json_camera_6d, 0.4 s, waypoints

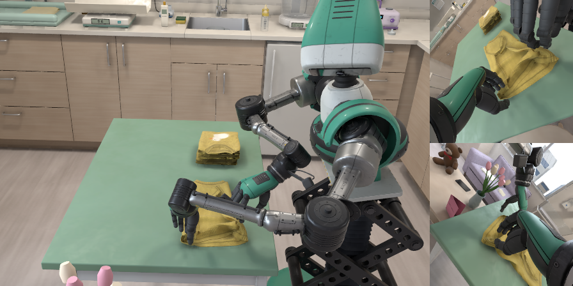R 88 205 1302, -24 87 43, -90 -2 -44, 17, tips 16 33 123, 21 64 125, 4 67 125, -13 67 122, -28 69 109. L -65 249 1288, -2 89 45, 1 45 -89, 31, tips 15 -24 124, 21 -70 125, 4 -70 126, -12 -71 122, -27 -72 109. Base. Camera 850, 3 -89 -46
{"right": {"position": [0.088, 0.205, 1.302], "rotation": [0.373, 0.495, -0.785, -0.897, -0.024, -0.442], "gripper": 0.017, "thumb": [0.016, 0.033, 0.123], "index": [0.021, 0.064, 0.125], "middle": [0.004, 0.067, 0.125], "ring": [-0.013, 0.067, 0.122], "little": [-0.028, 0.069, 0.109]}, "left": {"position": [-0.065, 0.249, 1.288], "rotation": [1.000, 0.013, 0.016, 0.009, 0.451, -0.892], "gripper": 0.031, "thumb": [0.015, -0.024, 0.124], "index": [0.021, -0.070, 0.125], "middle": [0.004, -0.070, 0.126], "ring": [-0.012, -0.071, 0.122], "little": [-0.027, -0.072, 0.109]}, "base": [0.000, 0.000, 0.000]}

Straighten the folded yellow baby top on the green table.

{"right": {"position": [0.089, 0.219, 1.310], "rotation": [0.300, 0.496, -0.815, -0.926, -0.055, -0.375], "gripper": 0.024, "thumb": [0.015, 0.028, 0.124], "index": [0.021, 0.066, 0.126], "middle": [0.004, 0.066, 0.126], "ring": [-0.013, 0.067, 0.122], "little": [-0.027, 0.069, 0.109]}, "left": {"position": [-0.065, 0.264, 1.298], "rotation": [1.000, 0.012, 0.016, 0.008, 0.451, -0.892], "gripper": 0.032, "thumb": [0.015, -0.024, 0.125], "index": [0.021, -0.069, 0.125], "middle": [0.004, -0.070, 0.126], "ring": [-0.012, -0.071, 0.122], "little": [-0.027, -0.073, 0.109]}, "base": [0.000, 0.000, 0.000]}
